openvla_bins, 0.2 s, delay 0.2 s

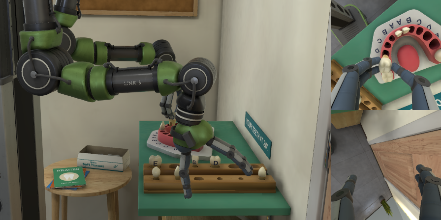R 113 154 1000, 47 87 13, 86 -42 -30, 126, tips 0 -75 146, 12 74 147, -12 74 147. L 28 13 1639, -3 96 26, 61 -19 77, 21, tips 0 19 145, 12 -19 146, -12 -19 146. Base. Camera 581, 2 -96 -27

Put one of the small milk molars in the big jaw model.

128 128 128 128 128 128 255 128 128 128 128 128 128 128 128 128 128 139 131 127 128 128 12 128 128 128 128 128 128 128 128 128 128 128 128
